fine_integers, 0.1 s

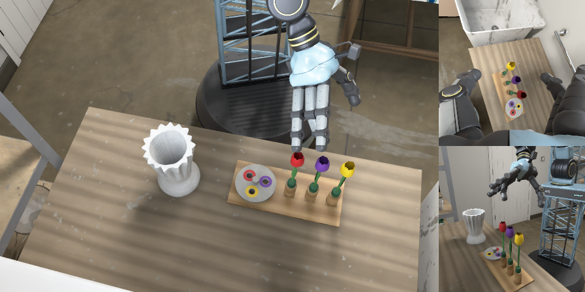R 674 35 362, 59 35 -73, 69 -68 24, 126, tips 0 -77 176, 30 124 157, 0 72 178, -30 124 157. Camera 1119 -236 1152, -47 1 -88, 13 99 -6
67404,3506,36248,-25867,-12246,-11269,12630,0,-7714,17606,3034,12443,15729,0,7246,17807,-3034,12442,15729

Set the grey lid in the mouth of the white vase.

66508,1903,35584,-25130,-16607,-10510,11281,0,-7114,17606,3034,12467,15707,0,6246,17807,-3034,12467,15707
